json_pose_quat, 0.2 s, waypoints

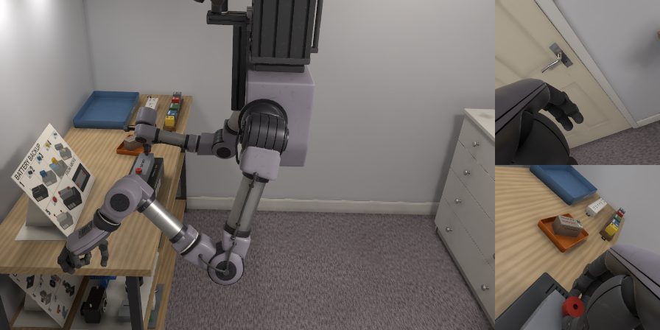R 478 -497 151, 1 0 -100, 13 -99 0, 16, tips 15 31 124, 22 64 125, 5 61 124, -12 43 56, -28 40 51. L 469 350 281, 0 0 -100, -96 -26 0, 60, tips 15 -9 124, 24 -84 125, 5 -84 125, -11 -40 66, -27 -37 59. Base. Camera 110 1257 1099, -3 -87 -50, -100 1 4
{"right": {"position": [0.478, -0.497, 0.151], "rotation": [0.002, -0.998, -0.067, -0.003], "gripper": 0.016, "thumb": [0.015, 0.031, 0.124], "index": [0.022, 0.064, 0.125], "middle": [0.005, 0.061, 0.124], "ring": [-0.012, 0.043, 0.056], "little": [-0.028, 0.040, 0.051]}, "left": {"position": [0.469, 0.350, 0.281], "rotation": [0.000, 0.795, -0.607, -0.003], "gripper": 0.060, "thumb": [0.015, -0.009, 0.124], "index": [0.024, -0.084, 0.125], "middle": [0.005, -0.084, 0.125], "ring": [-0.011, -0.040, 0.066], "little": [-0.027, -0.037, 0.059]}, "base": [0.000, 0.000, 0.000]}

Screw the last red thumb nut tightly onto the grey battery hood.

{"right": {"position": [0.480, -0.497, 0.152], "rotation": [0.003, -0.986, 0.168, -0.001], "gripper": 0.001, "thumb": [0.018, 0.050, 0.117], "index": [0.021, 0.053, 0.122], "middle": [0.005, 0.052, 0.120], "little": [-0.027, 0.039, 0.051]}, "left": {"position": [0.469, 0.349, 0.281], "rotation": [0.001, 0.795, -0.607, -0.003]}}
